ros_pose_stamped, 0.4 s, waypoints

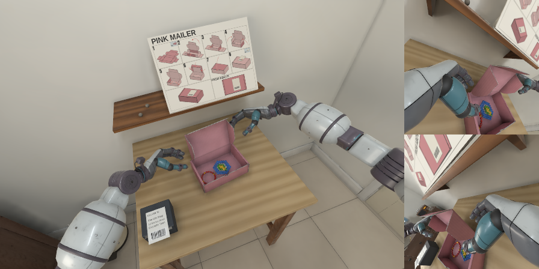R 852 -192 926, -40 85 -33, 91 33 -23, 67, tips 21 14 153, 30 102 155, 6 102 155. L 792 114 914, -12 -88 -46, -98 3 20, 58, tips 21 -20 153, 30 -97 155, 6 -99 154. Base. Camera 292 122 1551, 68 -16 -71, -33 -94 -11
right_pose: {position: {x: 0.8522, y: -0.1923, z: 0.9259}, orientation: {x: -0.522, y: -0.629, z: -0.247, w: 0.521}}
right_gripper: {position: 0.0669}
right_thumb: {thumb_x: 0.0213, thumb_y: 0.0145, thumb_z: 0.1531}
right_index: {index_x: 0.0300, index_y: 0.1019, index_z: 0.1546}
right_middle: {middle_x: 0.0060, middle_y: 0.1017, middle_z: 0.1545}
left_pose: {position: {x: 0.7923, y: 0.1137, z: 0.9143}, orientation: {x: 0.629, y: -0.576, z: 0.298, w: 0.428}}
left_gripper: {position: 0.0578}
left_thumb: {thumb_x: 0.0213, thumb_y: -0.0197, thumb_z: 0.1529}
left_index: {index_x: 0.0302, index_y: -0.0974, index_z: 0.1545}
left_middle: {middle_x: 0.0059, middle_y: -0.0986, middle_z: 0.1541}
base: {forward: 0.0000, left: 0.0000, turn_left: 0.000}

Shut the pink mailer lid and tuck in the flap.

right_pose: {position: {x: 0.8487, y: -0.1885, z: 0.9323}, orientation: {x: -0.547, y: -0.615, z: -0.252, w: 0.510}}
right_gripper: {position: 0.0758}
right_thumb: {thumb_x: 0.0213, thumb_y: 0.0103, thumb_z: 0.1531}
right_index: {index_x: 0.0300, index_y: 0.1059, index_z: 0.1546}
right_middle: {middle_x: 0.0059, middle_y: 0.1060, middle_z: 0.1545}
left_pose: {position: {x: 0.7384, y: 0.1009, z: 0.8965}, orientation: {x: 0.707, y: -0.563, z: 0.298, w: 0.307}}
left_gripper: {position: 0.0486}
left_thumb: {thumb_x: 0.0213, thumb_y: -0.0237, thumb_z: 0.1529}
left_index: {index_x: 0.0302, index_y: -0.0923, index_z: 0.1545}
left_middle: {middle_x: 0.0059, middle_y: -0.0929, middle_z: 0.1541}
base: {forward: -0.0004, left: 0.0000, turn_left: 0.000}
